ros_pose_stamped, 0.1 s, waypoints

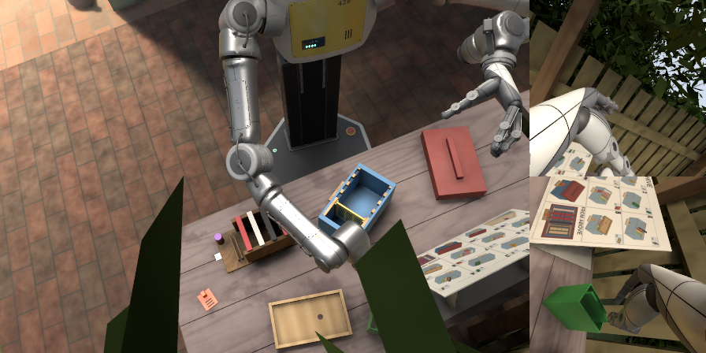R 857 -54 141, 59 -24 -77, 48 87 9, 7, tips 16 34 134, 17 67 135, 7 47 80, -11 43 71. L 622 151 594, 42 -85 -30, -91 -40 -13, 104, tips 9 10 133, 25 -112 135, 6 -113 135, -11 -113 131. Base. Camera 1016 -275 1405, -45 0 -90, 22 97 -11
right_pose: {position: {x: 0.8568, y: -0.0538, z: 0.1411}, orientation: {x: 0.248, y: 0.909, z: -0.041, w: 0.334}}
right_gripper: {position: 0.0069}
right_thumb: {thumb_x: 0.0158, thumb_y: 0.0340, thumb_z: 0.1340}
right_index: {index_x: 0.0167, index_y: 0.0672, index_z: 0.1352}
right_middle: {middle_x: 0.0072, middle_y: 0.0470, middle_z: 0.0797}
right_ring: {ring_x: -0.0105, ring_y: 0.0432, ring_z: 0.0709}
left_pose: {position: {x: 0.6225, y: 0.1506, z: 0.5935}, orientation: {x: 0.654, y: -0.472, z: 0.522, w: 0.276}}
left_gripper: {position: 0.1037}
left_thumb: {thumb_x: 0.0088, thumb_y: 0.0099, thumb_z: 0.1331}
left_index: {index_x: 0.0249, index_y: -0.1125, index_z: 0.1348}
left_middle: {middle_x: 0.0065, middle_y: -0.1125, middle_z: 0.1353}
left_ring: {ring_x: -0.0114, ring_y: -0.1132, ring_z: 0.1313}
base: {forward: 0.0000, left: 0.0000, turn_left: 0.000}

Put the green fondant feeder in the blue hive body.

right_pose: {position: {x: 0.8575, y: -0.0535, z: 0.1237}, orientation: {x: 0.245, y: 0.909, z: -0.038, w: 0.335}}
right_gripper: {position: 0.0049}
right_thumb: {thumb_x: 0.0158, thumb_y: 0.0360, thumb_z: 0.1340}
right_index: {index_x: 0.0167, index_y: 0.0652, index_z: 0.1352}
right_middle: {middle_x: 0.0062, middle_y: 0.0470, middle_z: 0.0798}
right_ring: {ring_x: -0.0105, ring_y: 0.0433, ring_z: 0.0720}
left_pose: {position: {x: 0.6228, y: 0.1507, z: 0.5934}, orientation: {x: 0.655, y: -0.472, z: 0.522, w: 0.275}}
base: {forward: -0.0002, left: -0.0002, turn_left: 0.001}
